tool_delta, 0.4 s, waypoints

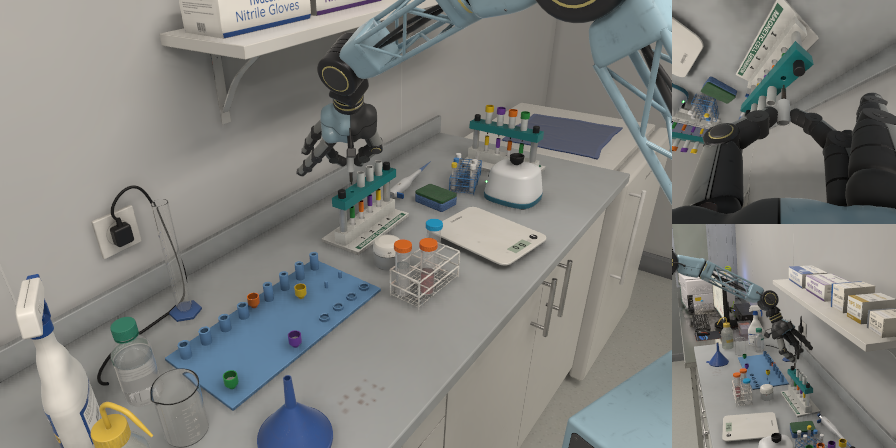R 5 479 1129, -1 86 50, -100 -2 3, 12, tips 0 -19 175, 30 106 172, 0 16 178, -30 99 175. Base. Camera 1592, -3 50 87, 100 5 0

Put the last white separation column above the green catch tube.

R502500507500499500488t500508497i500502499m500487495r500500500 B501500500
